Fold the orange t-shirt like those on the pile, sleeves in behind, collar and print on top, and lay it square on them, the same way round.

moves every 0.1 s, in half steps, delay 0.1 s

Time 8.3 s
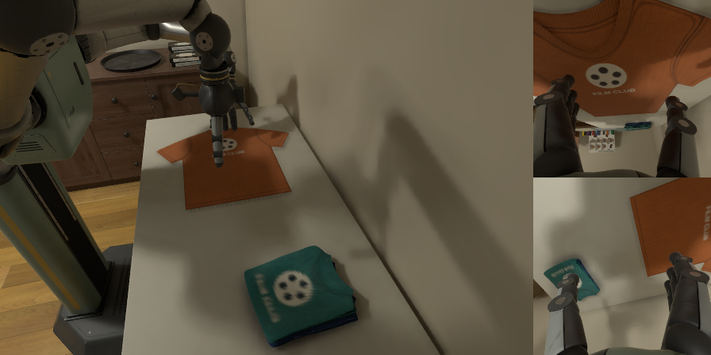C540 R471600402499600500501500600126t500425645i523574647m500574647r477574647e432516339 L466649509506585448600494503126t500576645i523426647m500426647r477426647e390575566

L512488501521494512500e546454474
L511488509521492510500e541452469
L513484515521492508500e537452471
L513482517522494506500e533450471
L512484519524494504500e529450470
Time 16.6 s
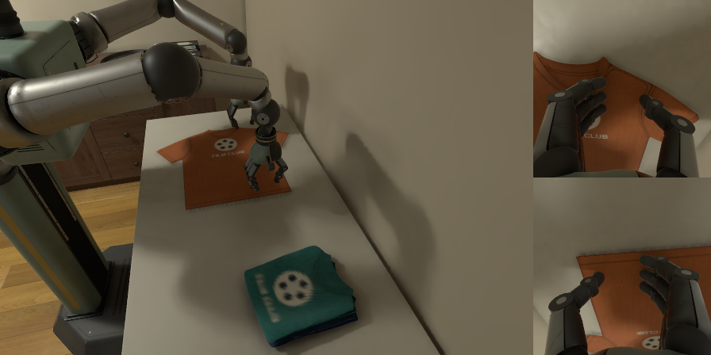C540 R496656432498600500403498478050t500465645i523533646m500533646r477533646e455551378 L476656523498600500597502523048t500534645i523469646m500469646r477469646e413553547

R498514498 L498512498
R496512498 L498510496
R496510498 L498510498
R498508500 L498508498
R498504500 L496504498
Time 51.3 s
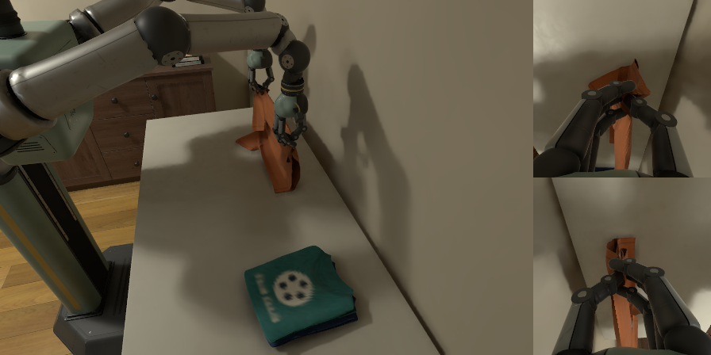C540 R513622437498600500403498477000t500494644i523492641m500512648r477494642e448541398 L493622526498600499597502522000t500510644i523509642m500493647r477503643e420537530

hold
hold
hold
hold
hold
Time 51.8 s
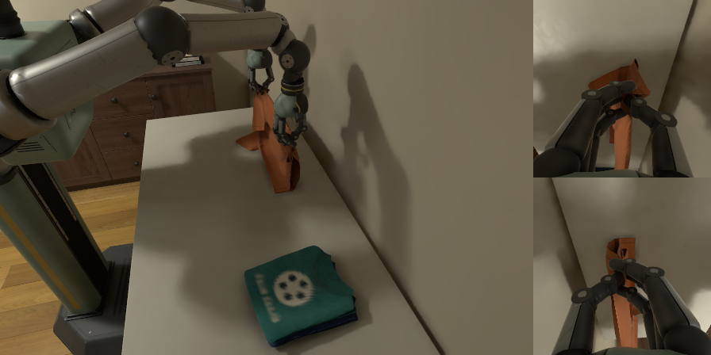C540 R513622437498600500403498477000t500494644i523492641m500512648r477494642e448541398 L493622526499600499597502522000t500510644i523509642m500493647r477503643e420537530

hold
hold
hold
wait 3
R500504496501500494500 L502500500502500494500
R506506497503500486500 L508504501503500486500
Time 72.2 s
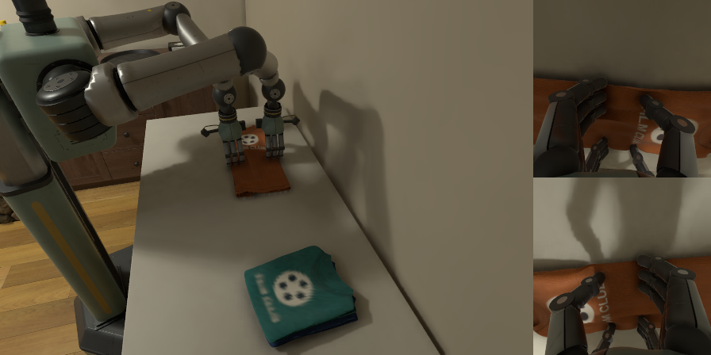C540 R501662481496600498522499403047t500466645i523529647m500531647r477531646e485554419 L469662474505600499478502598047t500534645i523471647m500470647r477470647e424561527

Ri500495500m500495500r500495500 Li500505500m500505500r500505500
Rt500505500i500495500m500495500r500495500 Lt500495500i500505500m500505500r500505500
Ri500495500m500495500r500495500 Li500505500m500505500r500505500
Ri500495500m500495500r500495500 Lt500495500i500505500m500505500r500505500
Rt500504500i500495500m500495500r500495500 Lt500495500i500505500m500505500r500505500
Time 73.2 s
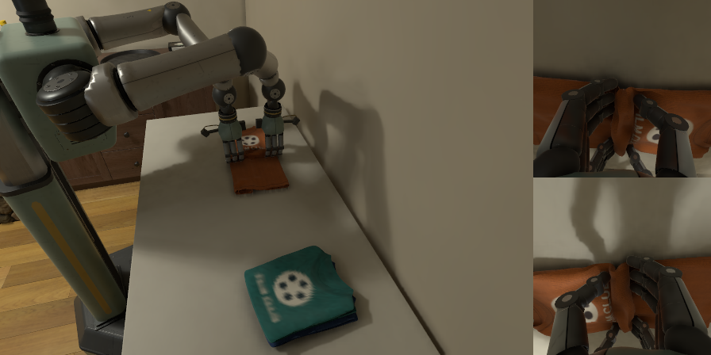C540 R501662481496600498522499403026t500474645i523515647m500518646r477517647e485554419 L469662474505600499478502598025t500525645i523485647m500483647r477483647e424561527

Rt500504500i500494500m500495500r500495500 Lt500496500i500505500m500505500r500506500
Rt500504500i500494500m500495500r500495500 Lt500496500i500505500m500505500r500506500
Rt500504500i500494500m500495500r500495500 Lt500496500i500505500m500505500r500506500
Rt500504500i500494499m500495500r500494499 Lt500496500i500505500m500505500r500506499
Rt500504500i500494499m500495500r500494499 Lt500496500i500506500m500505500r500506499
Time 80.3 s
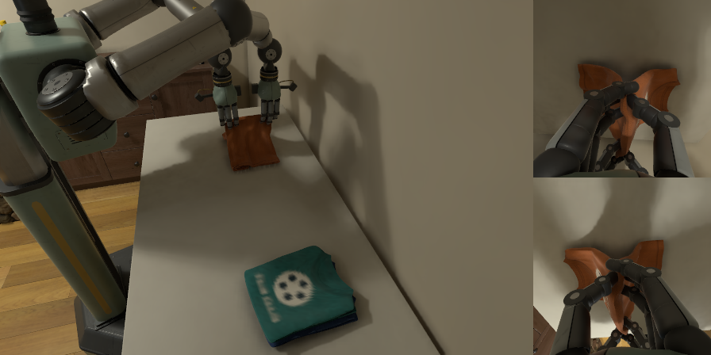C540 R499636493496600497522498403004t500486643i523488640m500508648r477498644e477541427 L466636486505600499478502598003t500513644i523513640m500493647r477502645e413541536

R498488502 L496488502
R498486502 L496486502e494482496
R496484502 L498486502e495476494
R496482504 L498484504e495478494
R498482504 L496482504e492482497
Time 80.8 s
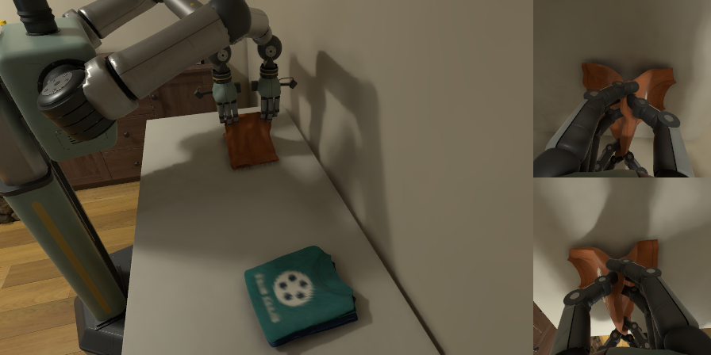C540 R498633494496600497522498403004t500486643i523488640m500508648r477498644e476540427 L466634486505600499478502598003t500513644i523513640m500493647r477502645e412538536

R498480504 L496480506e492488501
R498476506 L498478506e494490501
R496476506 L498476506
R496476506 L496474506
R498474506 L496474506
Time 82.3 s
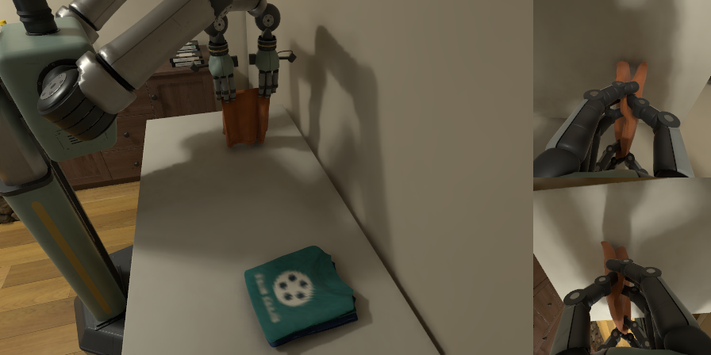C540 R497613499497600497522498403004t500486643i523488640m500508648r477498644e467529433 L465614491505600499478502598003t500513644i523513640m500493647r477502645e403522535

R498476498 L496476500
R498476498 L496476498
R498478498 L498478500
R498482498500502500500 L498482500502502500500
R498484496500506500500e490490503 L498484502502504502500
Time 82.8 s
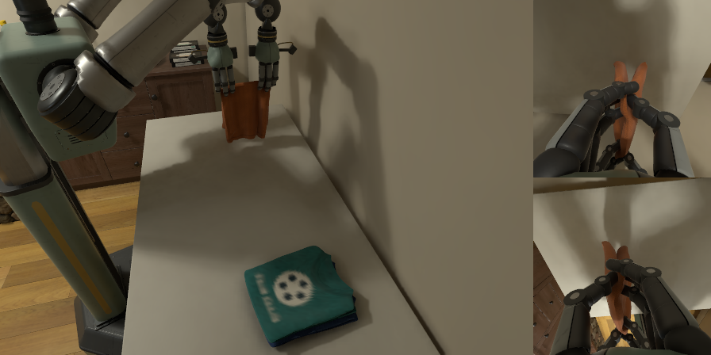C540 R497607499497600497522498403004t500486643i523488640m500508648r477498644e465526433 L465607492505600499478503598003t500513644i523513640m500493647r477502645e401520535

R499482494500508500500e490486501 L498482502500506502500e491486491
R499482492502510500500e494492499 L498482504500510500500e487480491
R499482490500512500500 L496484506500512500500e487480491
R499482490500514500500 L496484506500514500500e489484493
R499484490500514500500 L497484508500514500500e492488497
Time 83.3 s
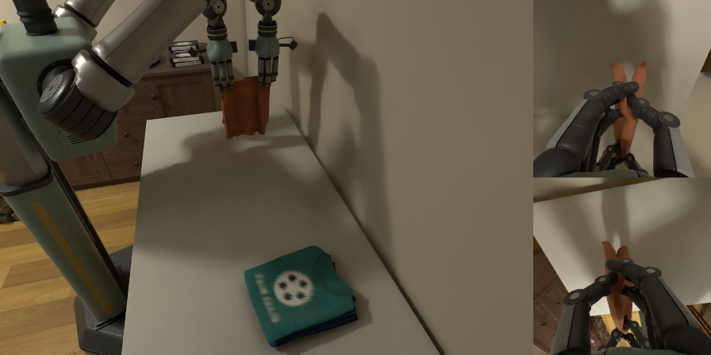C540 R497603498496600497514498401004t500486643i523488640m500508648r477498644e463523432 L464603493504600498486502599003t500513644i523513640m500493647r477502645e398515532

R499486488500516500500e497490494 L497484510500516500500
R499486488500518500500e495488492 L499486508500518500500
R497486486500520500500 L497486508500518500500
R497488486502520500500 L497486510500518500500
R499490486502520500500r500490495 L499490510502520500500
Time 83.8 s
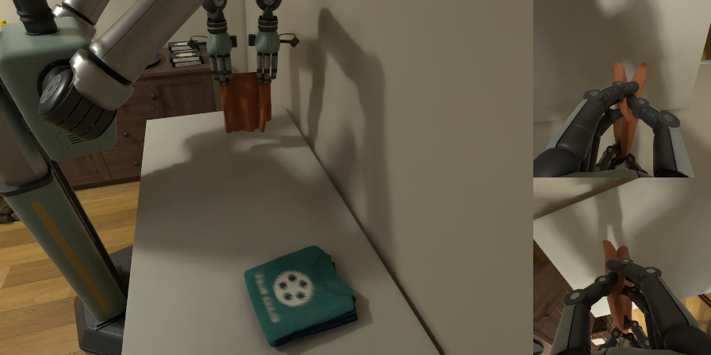C540 R498599495496600498498498400004t500487643i523488640m500508648r477498644e463519429 L464599496504600497502503600003t500513643i523513640m500492648r477502645e395512532

R497490486500520500500e499494492 L501492510502522500500
R495492486500522500500e499492492 L501492512500522500500
R495492486500522500500i500499500e503496490 L499492512500522500500t500478488
R495494486500522500500 L499494510500522498500
R495494486500522500500 L501494510500522500500e502504504
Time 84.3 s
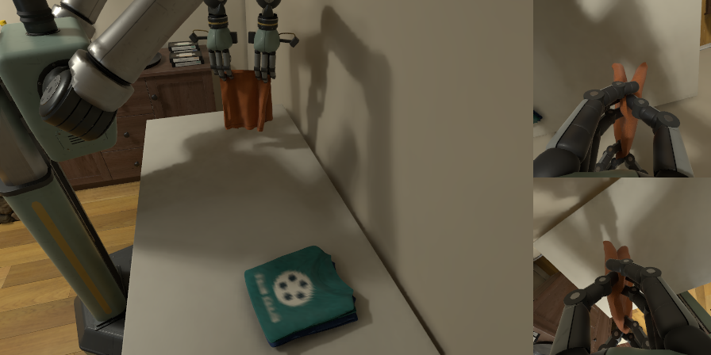C540 R497597492496600499479498402003t500487643i523488640m500508648r477498645e464517424 L465597499503600497522502598003t500513643i523513640m500492648r477502645e393510532

R495494486500522500500 L503494512500520500500
R493496487500522500500e503494488 L503496510500520500500
R493496487500522500500e501492488 L503496510500522500500
R491494487500520500500e503498488 L501496508500522500500
R493496487500520500500e505502490 L501496508500518500500
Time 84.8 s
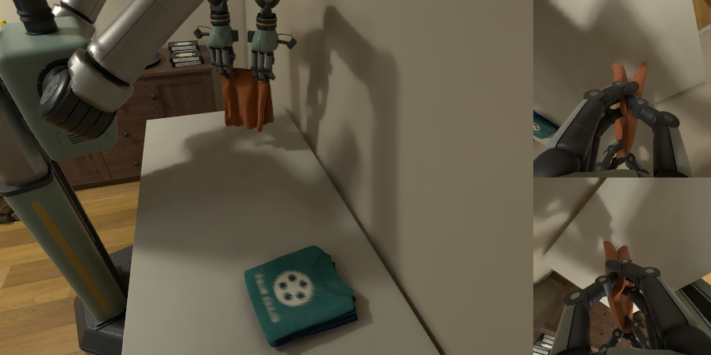C540 R496596489496600500459498409003t500487643i523487640m500508648r477498645e466516419 L466596502503600496542502591003t500512643i523513640m500492648r477502645e393510532

R495496488500520500500 L503494508500518500500
R493496489500518500500 L505494508500516500500
R491496491500516500500 L503496506502516500500
R493496491500514500500e499496494 L502498504502514498500
R495496492502512500500e498494496 L502498504500512498500
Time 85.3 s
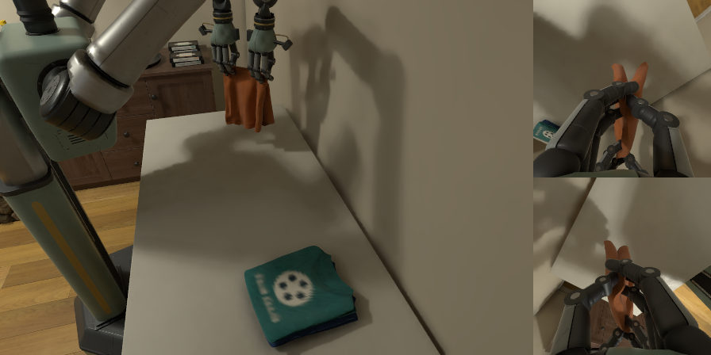C540 R495595486496600500444498417003t500487643i523487640m500508648r477498645e467515415 L467596505502600496556502583003t500512643i523513640m500492648r477502645e393509530

R495496494500510500500e498496496 L501496506500510500500
R494498496500508500500 L502496504500508500500
R496498496500508500500 L500498502500506500500
R496498496 L498500500500504500500
L498498500
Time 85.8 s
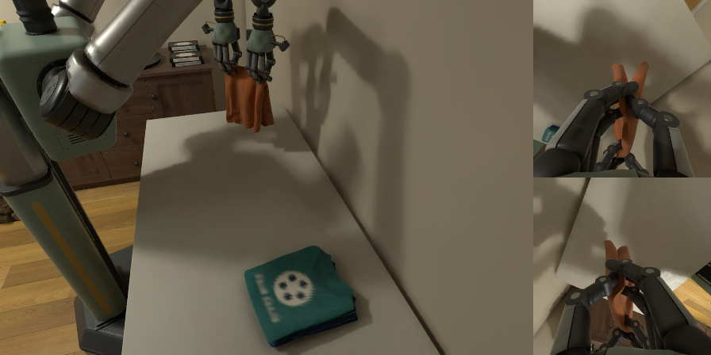C540 R494595485496600501436498423003t500488643i523487640m500508648r477498644e467514413 L468595506502600496563502577003t500512643i523513640m500492648r477502645e393509530

L498498500500502500500
hold
hold
hold
hold
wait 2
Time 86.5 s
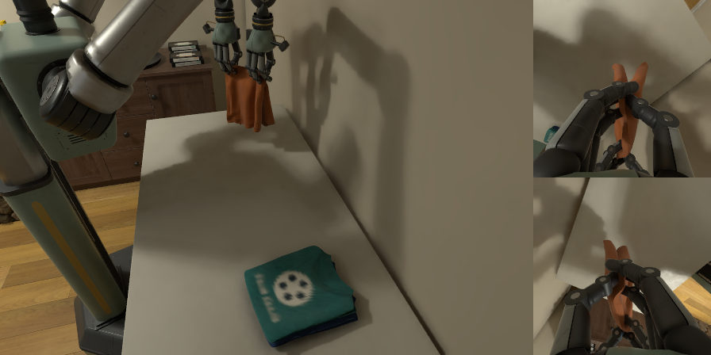C540 R494595485496600501436498423003t500488643i523487640m500508648r477498644e467514413 L469595506502600496565502576003t500512643i523513640m500492648r477502645e393509530

hold
hold
R498498500500502500500
hold
hold
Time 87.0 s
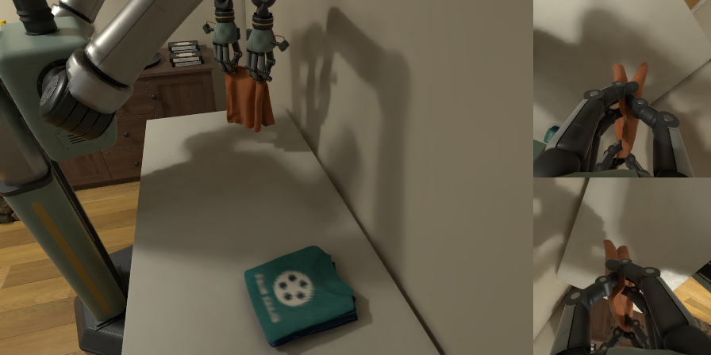C540 R494595485495600501436498424003t500488643i523487640m500508648r477498644e467514413 L469595506502600496565502576003t500512643i523513640m500492648r477502645e393509530

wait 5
B500497498
B499489490
L498498496 B497478479
B495467468
R503498484 B493457458
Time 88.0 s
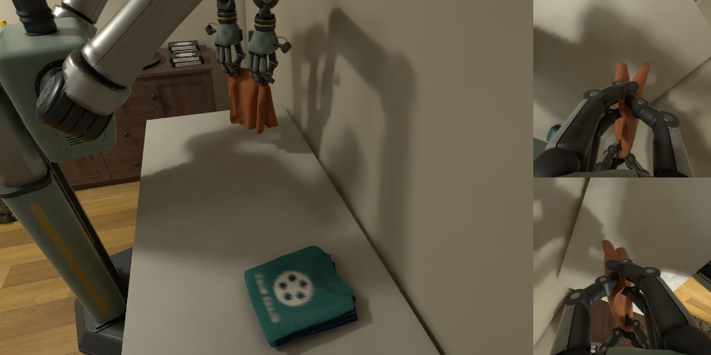C540 R497595478496600500433497426003t500488643i523487640m500508648r477498644e468514406 L472595500502600495567503574003t500512643i523513640m500492648r477502645e398509524

B491449451
R498498496502500500500 B490443445
B489439440
B488437438
B488437439
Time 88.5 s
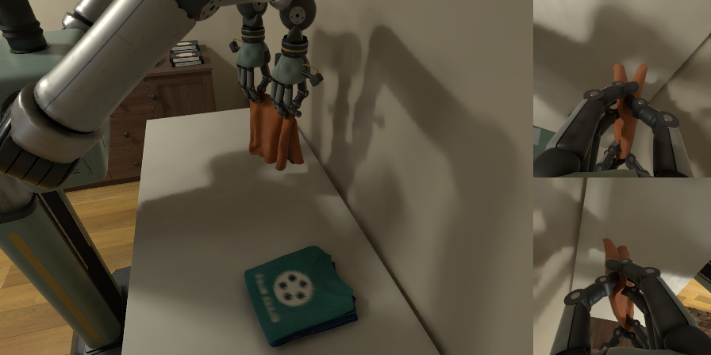C540 R513595422496600502420498440003t500488643i523487640m500509648r477498644e471514357 L493595448501600495580502560002t500512643i523513640m500492648r477502645e425509488

B489438440
B490442443
B491450450
B492457458
B495467468
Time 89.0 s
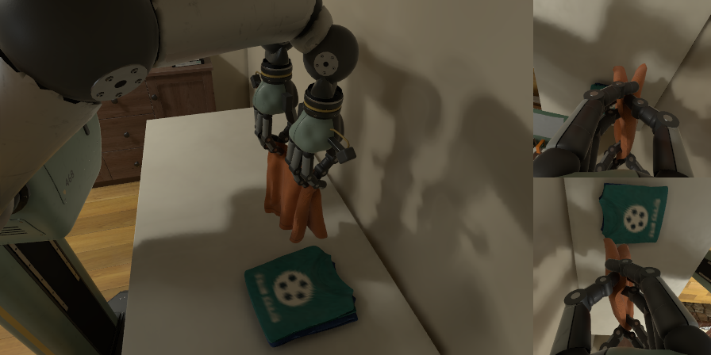C540 R517595356496600504409498459003t500488643i523487640m500509648r477498644e462514303 L503595386500600496591502541002t500511643i523513640m500492648r477502645e445509441

B497477477
B498489488
hold
hold
hold
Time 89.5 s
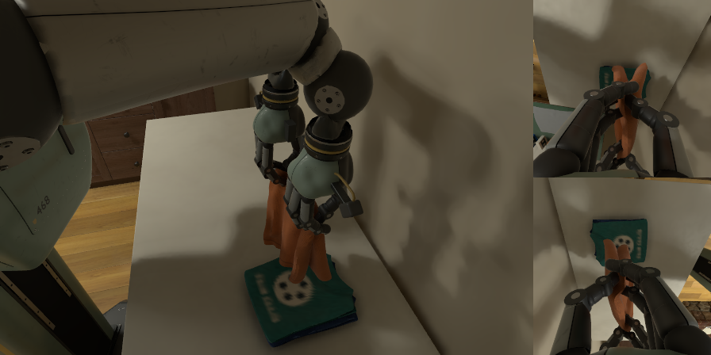C540 R515595335496600504406498466003t500488643i523487640m500509648r477498644e456514287 L504595366499600496594502534002t500511643i523513640m500491648r477502645e450509425

hold
hold
hold
hold
hold
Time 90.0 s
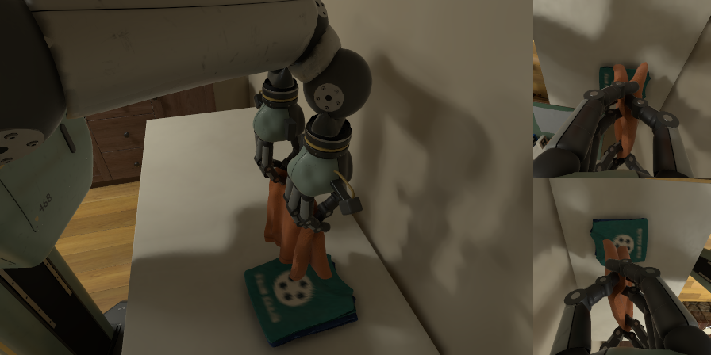C540 R515595335497600504406498466003t500488643i523487640m500509648r477498644e456514286 L503595367499600495594502534002t500511643i523513640m500491648r477502645e450509424

hold
hold
hold
hold
hold
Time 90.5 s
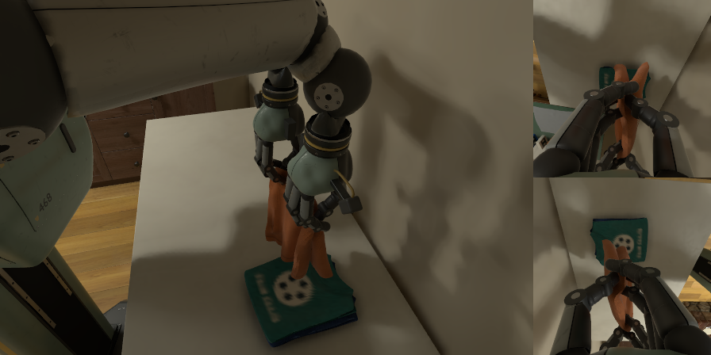C540 R515595336497600503406498465003t500488643i523487640m500509648r477498644e456514286 L503595367499600495594502534002t500511643i523513640m500491648r477502645e450509425

hold
hold
hold
hold
hold
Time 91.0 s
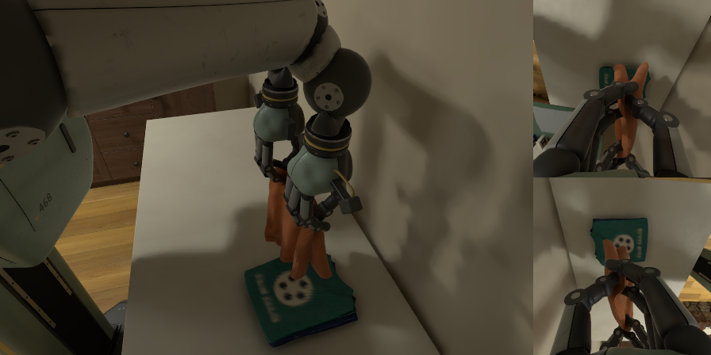C540 R515595336497600503406498465003t500488643i523487640m500509648r477498644e456514286 L503595367499600495594502534002t500511643i523513640m500491648r477502645e450509425

hold
hold
hold
hold
hold
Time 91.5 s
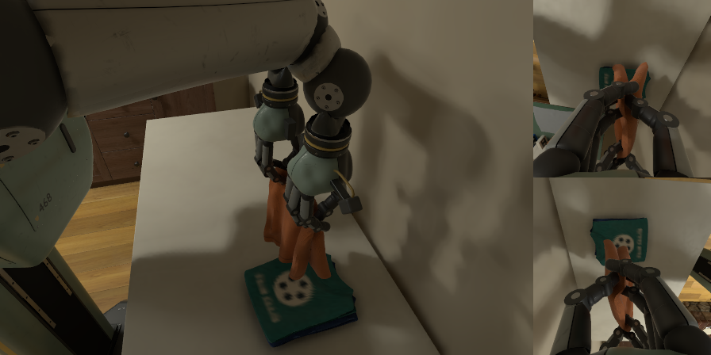C540 R515595336497600503406498465003t500488643i523487640m500509648r477498644e456514286 L503595367499600495594502534002t500511643i523513640m500491648r477502645e450509425

hold
R504498498 L504498498
R512498499500500498500 L510498497500500498500
R516498497500500496500 L514500497
R516498497 L516500497500500496500
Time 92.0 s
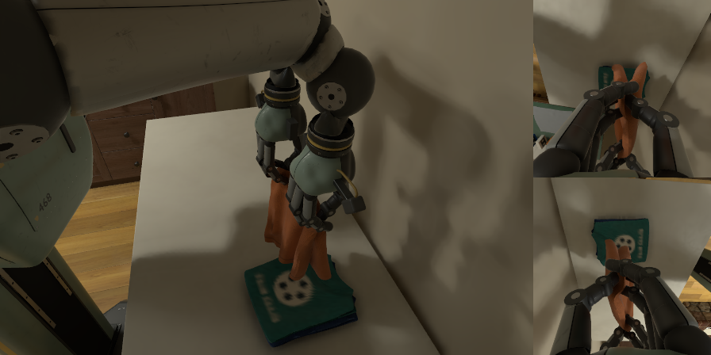C540 R516595335497600504406498465003t500488643i523487640m500509648r477498644e457514287 L505595367500600495594502534002t500511643i523513640m500491648r477502645e450509424

R516498497500500496500 L516498497
R516498497 L518498498502500496500
R518498496502500496500 L518498498502500496500
R520500496502502496500 L520498498500500496500
R522500496502502496500 L522500498500500496500
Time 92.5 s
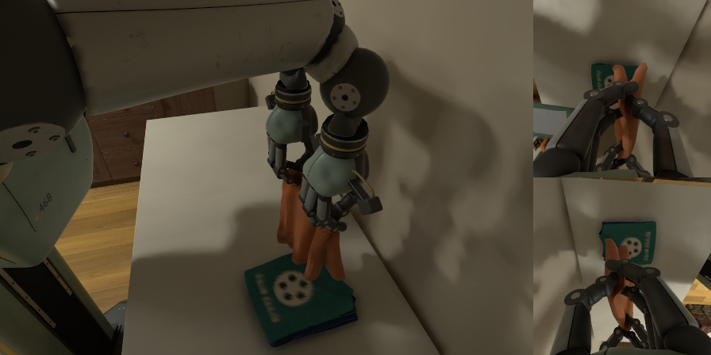C540 R522595335500600504406502465003t500488643i523487640m500509648r477498644e458515289 L510595366503600497594499534002t500511643i523513640m500491648r477502645e451510420

R524500498502500494500 L524500500502500494500
R524498498 L524500500502500494500
R522498498501500494500 L522498498
R524500500501500494500 L524500500501500494500
R526502500502500494500 L524502500502500494500
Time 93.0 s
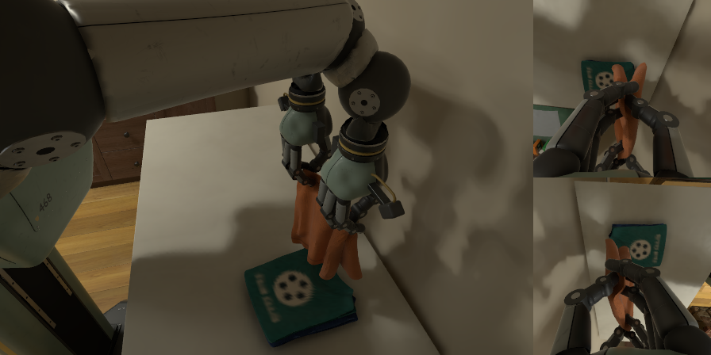C540 R529595334504600506406506465003t500488643i523487640m500509648r477498644e459517291 L518595366506600498594495534002t500511643i523513640m500491648r477502645e453511415

R526502500502500494500 L526502500502500494500
R526502498502502494500 L528502500501500494500
R524504500502502494500 L526504502501500494500
R524506502502500494500 L524506502502500494500
R522508502501500494500 L522508502503500492500
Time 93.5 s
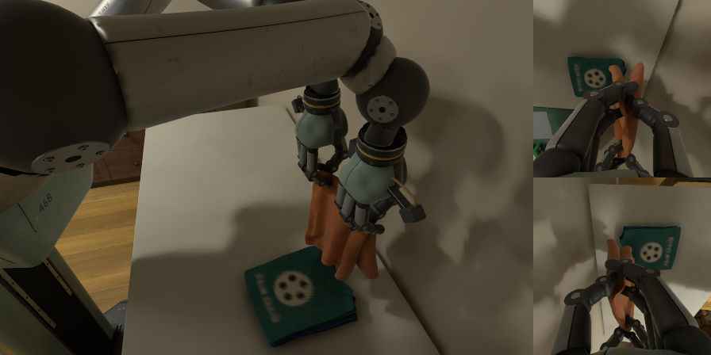C540 R537596334509599508407511466003t500488643i523487640m500509648r477498644e461520293 L526597366511599499593490534002t500511643i523513640m500491648r477502645e455513412

R520508502501500492500 L520508502503500492500
R516508501503500492500 L516508501502500494500
R514510499502500494500 L514510501501500494500
R512512499502500494500 L512512501501500494500
R510514503502502494500 L510514503502500494500e514520501
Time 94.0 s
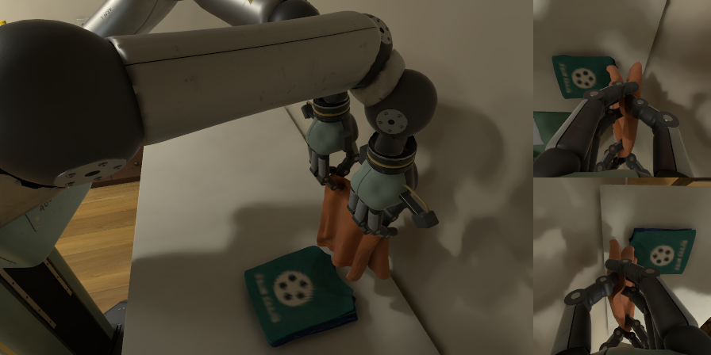C540 R543599335514599510408516466003t500488643i523487640m500509648r477498644e463523293 L532599366517599501593484534002t500511643i523513640m500491648r477502645e457516409

R508516503502502494500 L506516502502500494500
R506516501502500494500 L506516502501500494500
R504516500 L504516500501500494500
R502512500500500496500 L502512500
R500506500 L500506502
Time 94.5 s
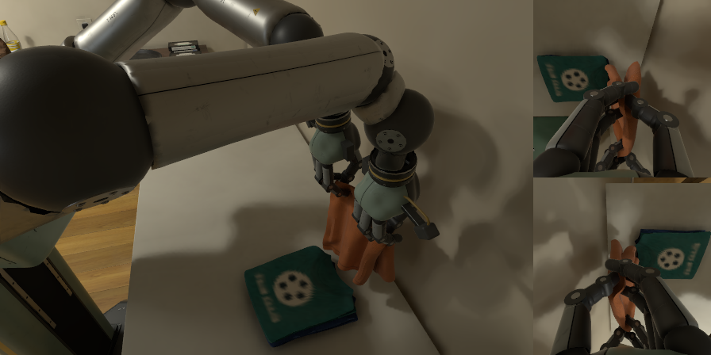C540 R546604335518598511408521466003t500488643i523487640m500509648r477498644e465526290 L535604367522598503592479534002t500511643i523513640m500491648r477502645e459519411

hold
hold
R498498500
hold
hold
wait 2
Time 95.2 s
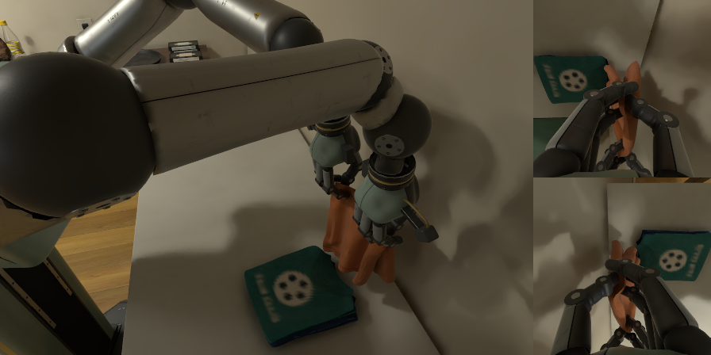C540 R547605336519597511409522466003t500488643i523487640m500509648r477498644e465526290 L535605367522598503592478534002t500511643i523513640m500491648r477502645e460519411

hold
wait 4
R496504500 L496506502
R496512502 L496512502
R496516502 L496516502
R496514502 L494514501
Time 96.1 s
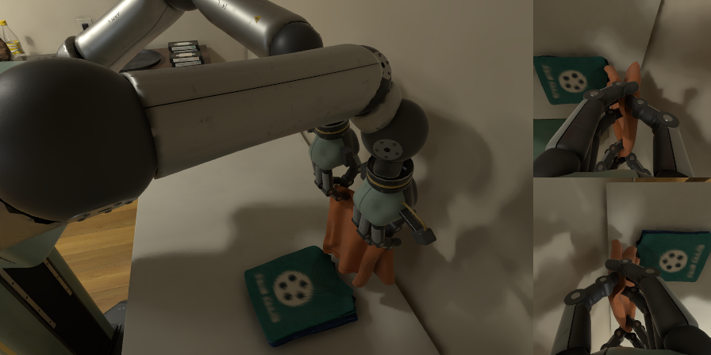C540 R546607336519597511409522466003t500488643i523487640m500509648r477498644e465527289 L535607367522598503592478534002t500511643i523513640m500491648r477502645e460520411

R494512501 L492512501
R492510499 L492510499
R488508497 L488508499500500498500
R482508496502498498500 L484508497
R478506494 L478506494
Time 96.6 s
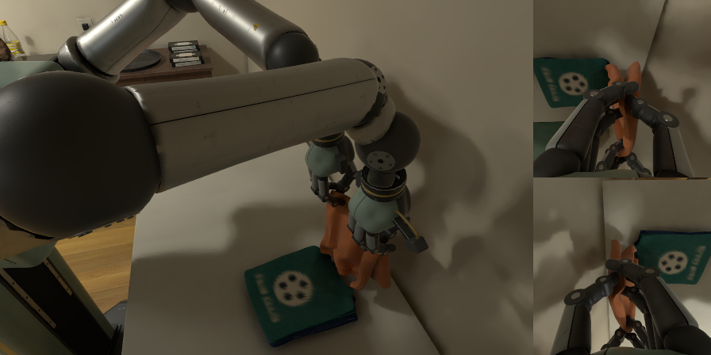C540 R545611336519597512409522466003t500488643i523487640m500509648r477498644e466528287 L533611367522597503591478534002t500511643i523513640m500491648r477502645e461521412

R477506492 L475506492502500498500
R475508492500502498500 L474506494
R473508492 L472508494500500498500
R475508492500500498500 L474510494
R477510492 L476510494500500498500
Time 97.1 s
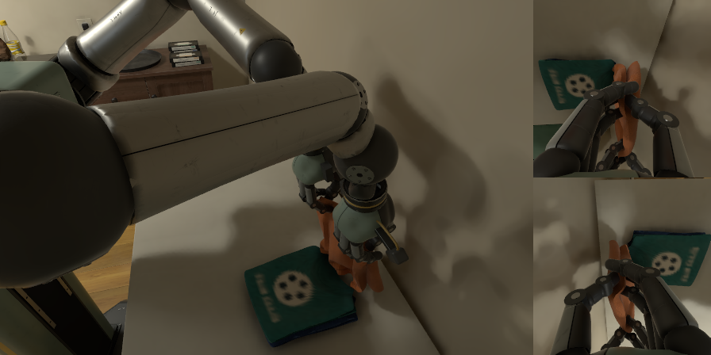C540 R539613333521597512409524466003t500488643i523487640m500509648r477497644e464527279 L527613364524597504591476534002t500511643i523513640m500491648r477502645e460520414

R477512492502500498500 L476510494
R477512492 L476512494500500498500
R477512492500500498500 L474514494500500498500
R474514494500500496500 L474514494500500496500
R476514494 L476514494502500496500
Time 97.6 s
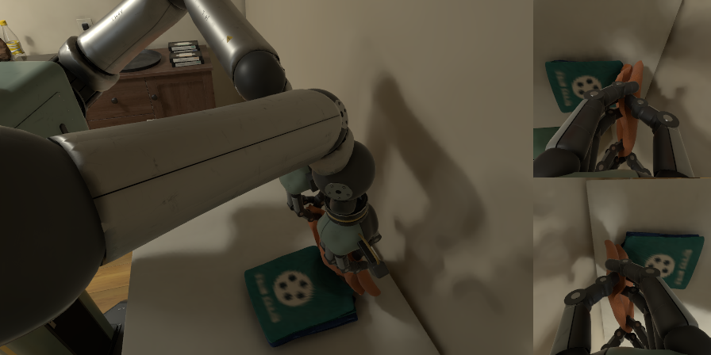C540 R533617331523596513410526466003t500488643i523487640m500509648r477497644e463528272 L521617362525597505591475534002t500511643i523513640m500491648r477502645e460521416

R477514492502500498500 L476514494
R477516492502500496500 L477516492500500496500
R477516492 L476516494500500496500e501502492
R476516494500500496500e495504486 L476516494502500496500
R476516494500500496500e495504484 L476516494502500496500
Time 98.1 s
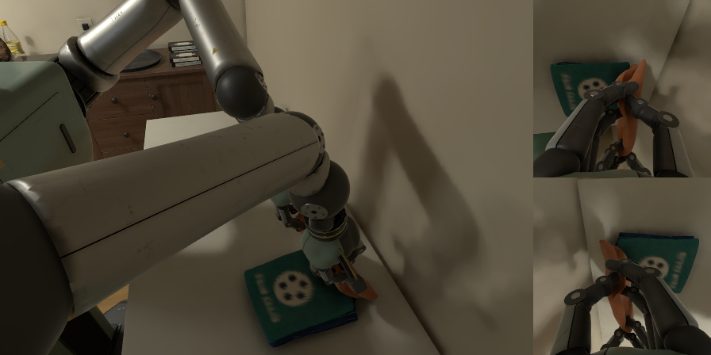C540 R527622329526596514410529466002t500488643i523487640m500509648r477497644e461529265 L515622360529596506590471533002t500511643i523513640m500491648r477502645e461521415

R476518494502500496500e498508482 L476518494500500496500
R478520494502500496500 L476520494500500496500
R478518494502500494500 L478520494502500494500
R479518492 L478518496502500494500
R479518492502502496500 L478518494500500496500
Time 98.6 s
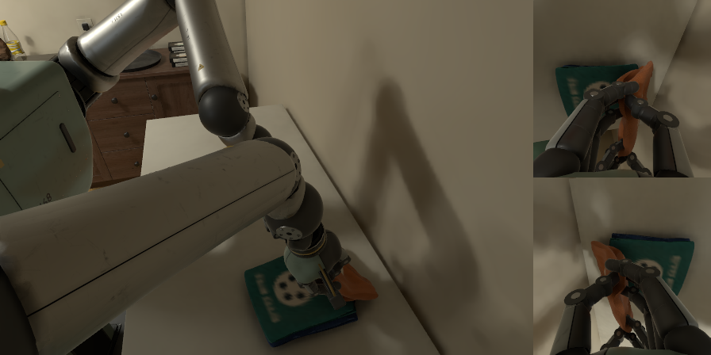C540 R521627327530594516412534467002t500488643i523487640m500509648r477497644e459531259 L510628358533594508588467533002t500511643i523513640m500491648r477502645e461522412

R480518494502502494500 L478518494500500496500
R478520494501500494500 L478518496502500494500
R478518494501500494500 L478518496502500494500
R480518494502500494500 L478518494500500496500
R480520494502500496500 L480518494501500494500
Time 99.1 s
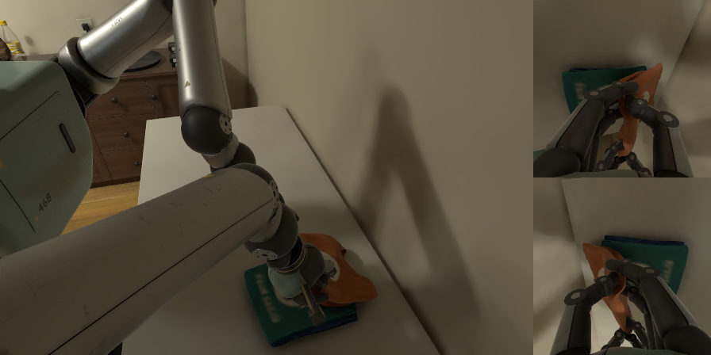C540 R516633325535592517414538468002t500488643i523487640m500509648r477497644e458534254 L504633356537593509587462532002t500511643i523513640m500491648r477502645e462524408

R480518494502500496500 L480518496502500494500
R480518496501500494500e498522480 L480520496502500494500
R482518496501500494500e500528480 L482518496
R482518494502500496500e498528480 L482518496500500496500
R482516494502500496500e497522484 L482516496501500494500
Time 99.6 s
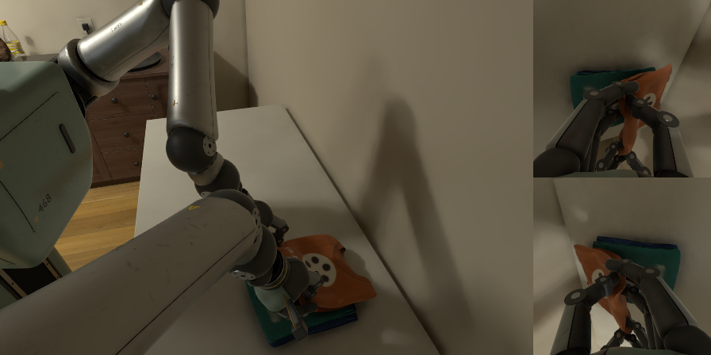C540 R512638323538590519415543468002t500488643i523487640m500509648r477497644e457539249 L500638354541591511585458532002t500511643i523513640m500491648r477502645e463526404

R482514496500500496500 L480514496
R480514496500500496500 L480514496502500496500
R482514496502500496500 L482514496502500496500
R482512494502500496500 L484514497
R484512495 L484512497500500498500
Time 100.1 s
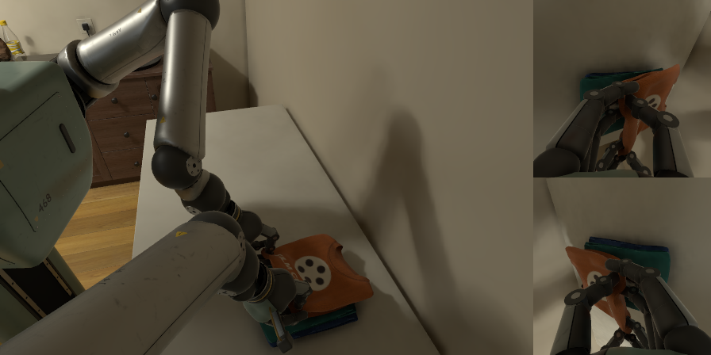C540 R507643322541589521417546469002t500488643i523487640m500509648r477497644e456543245 L496643352544589512583454531002t500511643i523513640m500492648r477503645e464529398

R484512497500500498500 L482512498500500496500
R484510497 L484510499
R484508497500502498500 L484510499
R486508497e499520490 L484508499500500498500
R488508497500500498500e497526486 L486508497
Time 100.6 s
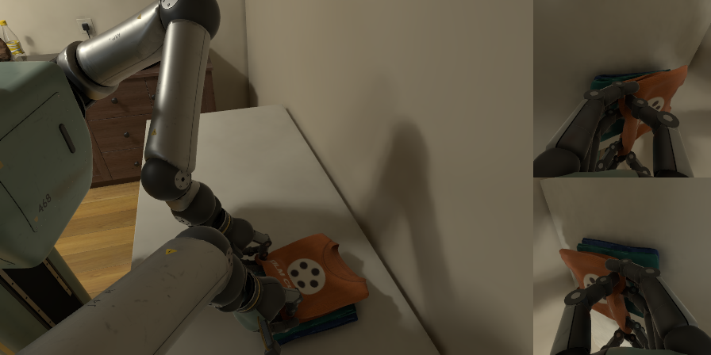C540 R504646320543588521418548469002t500488643i523487640m500509648r477497644e455546242 L492646351546588512583453531002t500511643i523513640m500492648r477503645e464531394

R488506497e495524486 L488506497
R490504499500500498500 L492504499e497500490
Le497498492
hold
R500498502
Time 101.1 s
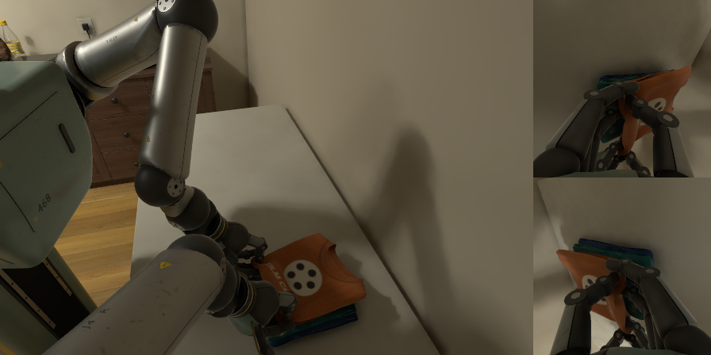C540 R502648319544587521418549469002t500488643i523487640m500509648r477497644e454550240 L490648350546588512582452531002t500511643i523513640m500492648r477503645e464531391

hold
hold
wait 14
R496498500 L496498502
R496500500 L494500499
R494500498 L494500499
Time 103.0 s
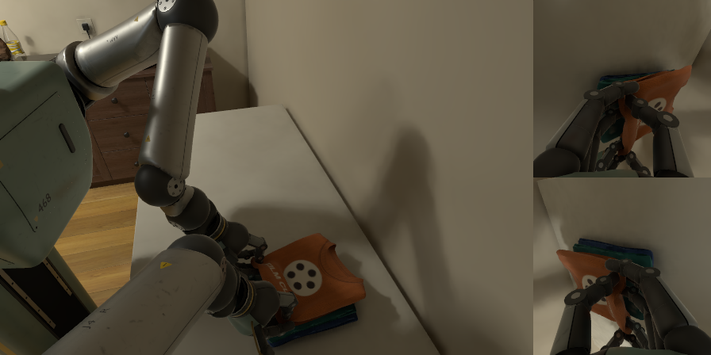C540 R502648319544587521418549469002t500488643i523487640m500509648r477497644e454550240 L490648350546588512582452531002t500511643i523513640m500492648r477503645e464531391

R494500498 L494500499
R492500497 L492502499
R492502499 L492502497
R492502499 L492502497
R492500497 L492500499
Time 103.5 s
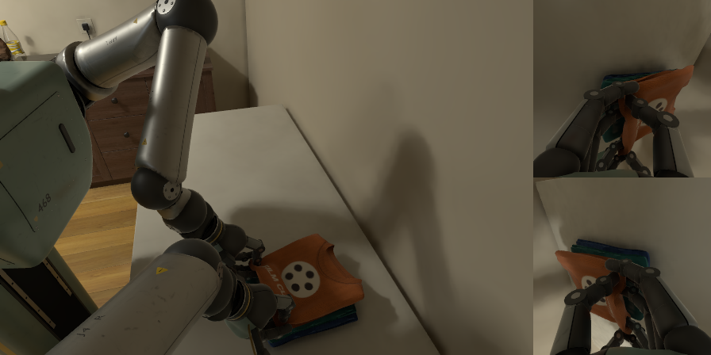C540 R500648318544587521418549469002t500488643i523487640m500509648r477497644e453550239 L489649349546588512582452531002t500511643i523513640m500492648r477503645e464532390

R492500497 L492500499
R492500499 L492500499
R494500499
R496500500 L494500501
R496500500
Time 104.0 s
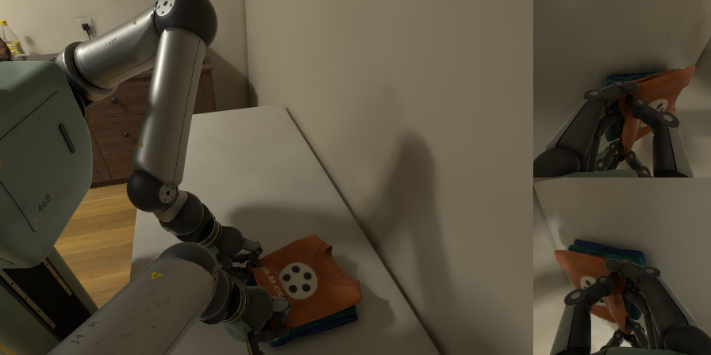C540 R499649318544587521418549469002t500488643i523487640m500509648r477497644e453551238 L487649349546588512582452531002t500511643i523513640m500492648r477503645e464532389

hold
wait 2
Ri500501500 Lt500480489m500519491
Rt500510495i500511504m500491495r500502499 Lt500490494i500489504m500508495r500499499
Rt500491501i500532508m500511499r500516502 Lt500509500i500468507m500489498r500485501
Rt500477502i500543506m500524498r500529502 Lt500523502i500456506m500483499r500471502
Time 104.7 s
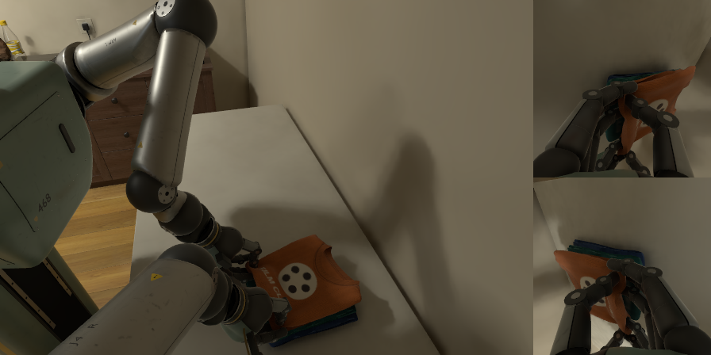C540 R499649317544587521418549469003t500488643i523493642m500509648r477500644e452551237 L487649349546588512582452531003t500511642i523508642m500490648r477500645e464532389

Rt500474503m500523499r500534502 Lt500527503i500464503m500476499r500466501
Ri500521500m500518499 Lt500520502m500481500r500475501
Rt500491501i500510500m500508500r500513500 Lt500510501i500491500m500489500r500487500
Rt500497500r500504500 Lt500503500m500496500r500496500
hold
